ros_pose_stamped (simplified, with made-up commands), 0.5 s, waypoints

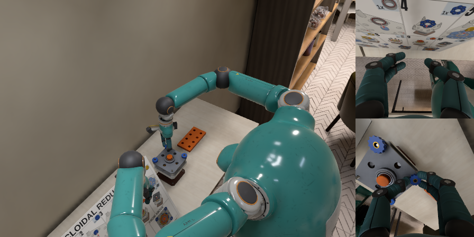R 456 -6 124, 0 0 -100, 76 -65 0, 13, tips 0 -17 145, 12 13 146, -12 14 147. L 314 322 218, -1 -1 -100, -1 -100 1, 39, tips 0 29 145, 12 -27 147, -12 -27 147. Base. Camera -83 642 1082, 43 -59 -69, -82 -58 -2
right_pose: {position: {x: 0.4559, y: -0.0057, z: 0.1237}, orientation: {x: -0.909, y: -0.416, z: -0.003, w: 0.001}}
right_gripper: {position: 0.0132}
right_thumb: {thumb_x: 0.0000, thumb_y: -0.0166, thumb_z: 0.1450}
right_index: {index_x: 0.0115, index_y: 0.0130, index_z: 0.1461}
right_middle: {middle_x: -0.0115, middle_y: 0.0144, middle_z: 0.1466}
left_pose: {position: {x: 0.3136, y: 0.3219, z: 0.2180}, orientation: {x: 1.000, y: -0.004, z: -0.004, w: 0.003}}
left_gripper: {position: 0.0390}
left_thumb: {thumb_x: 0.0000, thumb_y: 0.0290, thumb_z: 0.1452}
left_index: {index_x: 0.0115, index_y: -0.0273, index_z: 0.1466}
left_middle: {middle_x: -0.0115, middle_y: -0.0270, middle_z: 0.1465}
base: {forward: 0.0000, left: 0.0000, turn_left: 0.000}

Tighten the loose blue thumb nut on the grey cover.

right_pose: {position: {x: 0.4558, y: -0.0058, z: 0.1240}, orientation: {x: -0.911, y: -0.412, z: -0.002, w: 0.002}}
right_gripper: {position: 0.0242}
right_thumb: {thumb_x: 0.0000, thumb_y: -0.0238, thumb_z: 0.1452}
right_index: {index_x: 0.0115, index_y: 0.0208, index_z: 0.1462}
right_middle: {middle_x: -0.0115, middle_y: 0.0221, middle_z: 0.1468}
left_pose: {position: {x: 0.3134, y: 0.3219, z: 0.2182}, orientation: {x: 1.000, y: -0.004, z: -0.004, w: 0.003}}
left_gripper: {position: 0.0391}
left_thumb: {thumb_x: 0.0000, thumb_y: 0.0290, thumb_z: 0.1451}
left_index: {index_x: 0.0115, index_y: -0.0268, index_z: 0.1466}
left_middle: {middle_x: -0.0115, middle_y: -0.0264, middle_z: 0.1464}
base: {forward: -0.0001, left: 0.0002, turn_left: 0.000}
